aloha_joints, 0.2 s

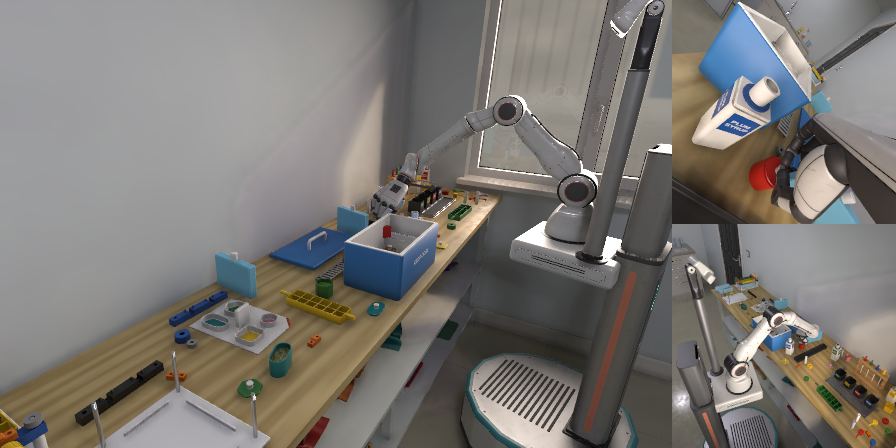R joints -13 41 90 44 58 -150, 662 296 59, 26 13 -96, -20 98 8, 0, tips 25 52 154, 26 81 156, 9 64 89, -15 61 79, -32 59 72. Torso joints 568. Base. Camera -318 1581 666, 65 -67 -35, -71 -70 2
[-0.230, 0.707, 1.572, 0.766, 1.008, -2.609, 0.00, 0.025, 0.052, 0.154, 0.026, 0.081, 0.156, 0.009, 0.064, 0.089, -0.015, 0.061, 0.079, -0.032, 0.059, 0.072, 0.568, 0.000, 0.000, 0.000]

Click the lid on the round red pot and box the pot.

[-0.229, 0.693, 1.569, 0.750, 1.019, -2.593, 0.00, 0.025, 0.060, 0.151, 0.027, 0.072, 0.153, 0.009, 0.064, 0.089, -0.014, 0.062, 0.079, -0.031, 0.059, 0.073, 0.568, 0.000, 0.000, 0.000]
